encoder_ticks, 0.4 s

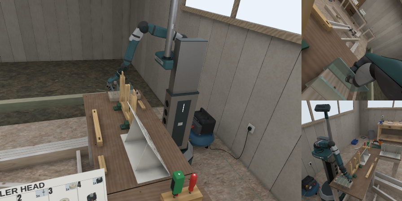R joints -80 68 96 -22 -13, 153 568 95, 13 0 -99, 0 100 0, 0, tips 15 39 124, 21 53 125, 4 53 125. Torso joints 817. Base. Camera -1482 877 929, 80 -34 -49, -34 -94 9
1138,2819,3144,1801,1904,0,15,39,124,21,53,125,4,53,125,817,0,0,2048

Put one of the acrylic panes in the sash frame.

1138,2782,3170,1812,1904,0,16,46,122,20,48,124,4,50,124,817,0,0,2048
